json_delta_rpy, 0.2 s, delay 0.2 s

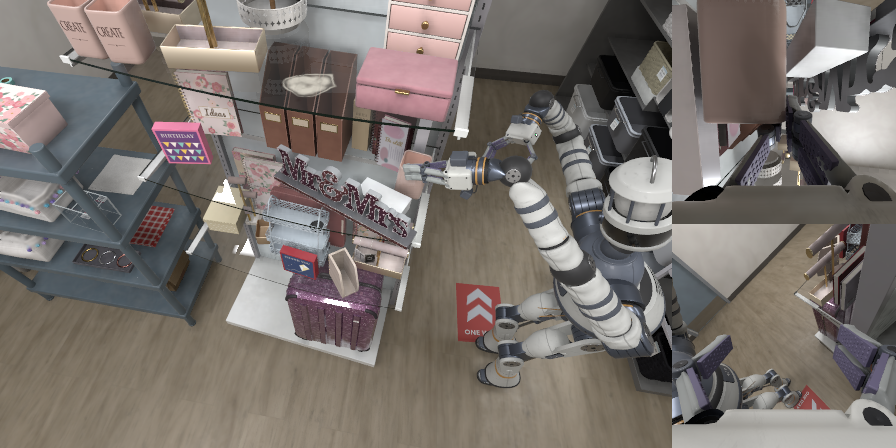R 330 -250 1131, 36 75 -56, 67 -62 -40, 120. L 638 -2 1312, 92 -19 -34, 20 98 0, 4. Camera 712 656 1972, 10 -57 -81, -98 -17 0

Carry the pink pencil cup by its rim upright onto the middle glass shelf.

{"left": {"position": {"x": 0.3, "y": 0.3, "z": -4.1}, "grip": 0.00}}
